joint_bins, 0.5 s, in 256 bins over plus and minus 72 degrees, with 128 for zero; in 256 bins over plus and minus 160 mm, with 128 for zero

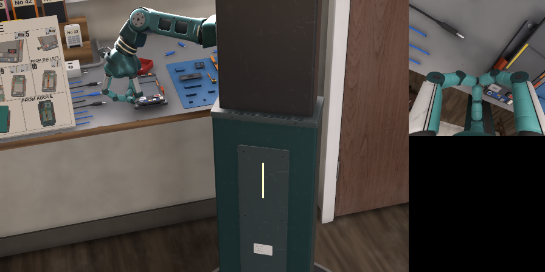R joints -80 15 77 28 -62 134, 114 440 25, 0 0 -100, 48 -88 0, 8, tips 0 -10 135, 12 7 136, -11 7 136. Torso joints 821. Base. Camera -1395 -237 979, 80 24 -55, 26 -96 -5

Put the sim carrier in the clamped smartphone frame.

129 128 126 129 130 126 0 128 128 128 128 128 128 128 128 128 128 128 128 128
